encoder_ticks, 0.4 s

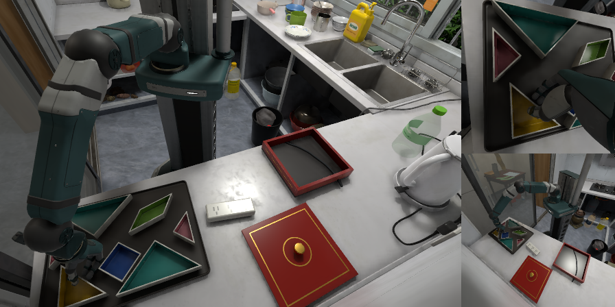R joints 4 69 63 48 -168, 705 -64 801, 58 -17 -80, -77 22 -60, 17, tips 15 31 124, 21 63 125, 4 62 125. Torso joints 680. Base. Camera 809 308 1494, -65 -6 -76, -15 99 5
2090,2839,2765,2589,139,17,15,31,124,21,63,125,4,62,125,680,0,0,2048

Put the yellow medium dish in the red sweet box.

2090,2850,2758,2584,139,16,15,33,124,21,61,125,4,61,125,680,0,0,2048
